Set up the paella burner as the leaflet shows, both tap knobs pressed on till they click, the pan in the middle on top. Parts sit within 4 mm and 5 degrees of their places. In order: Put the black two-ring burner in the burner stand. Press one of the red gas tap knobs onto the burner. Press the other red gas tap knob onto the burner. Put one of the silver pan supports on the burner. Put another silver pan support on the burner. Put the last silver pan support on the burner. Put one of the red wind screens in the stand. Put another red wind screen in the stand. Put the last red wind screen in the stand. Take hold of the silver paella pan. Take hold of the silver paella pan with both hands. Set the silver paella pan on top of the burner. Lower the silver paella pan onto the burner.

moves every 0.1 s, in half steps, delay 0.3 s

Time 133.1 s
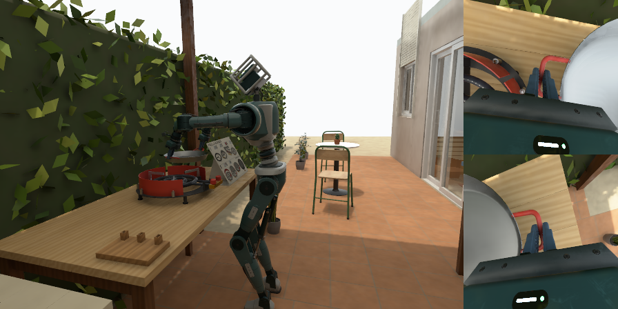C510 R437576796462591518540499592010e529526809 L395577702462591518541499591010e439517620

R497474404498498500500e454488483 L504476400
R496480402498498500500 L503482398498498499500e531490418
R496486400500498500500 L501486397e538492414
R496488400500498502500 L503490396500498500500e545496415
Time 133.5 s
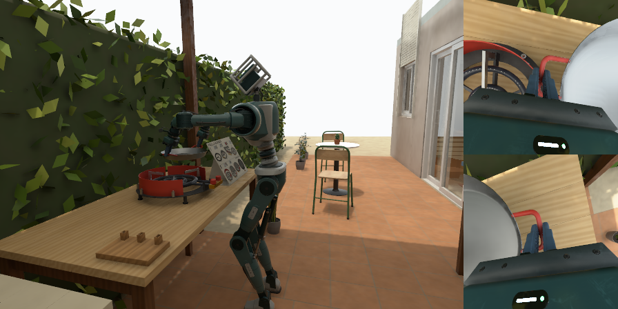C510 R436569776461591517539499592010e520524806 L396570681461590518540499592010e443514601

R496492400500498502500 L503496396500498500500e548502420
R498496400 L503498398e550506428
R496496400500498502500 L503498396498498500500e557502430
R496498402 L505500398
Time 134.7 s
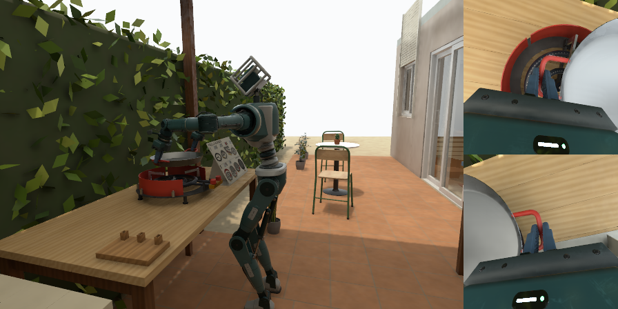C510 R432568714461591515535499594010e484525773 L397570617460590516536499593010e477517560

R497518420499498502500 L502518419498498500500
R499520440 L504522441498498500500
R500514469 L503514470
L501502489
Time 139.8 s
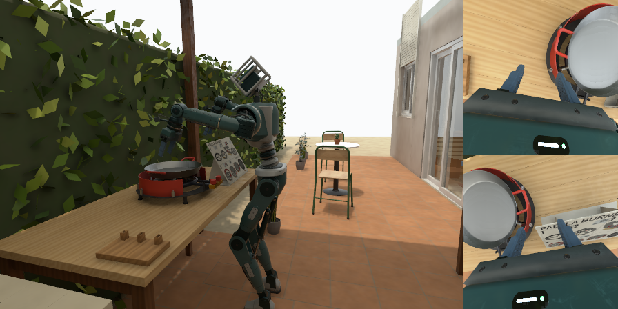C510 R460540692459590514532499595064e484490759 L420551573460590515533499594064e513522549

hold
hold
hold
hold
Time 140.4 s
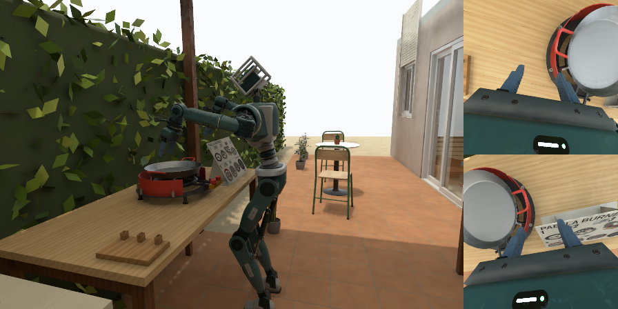C510 R460540692460590514532499595064e484490759 L420552573460590515533499594064e513522549

done
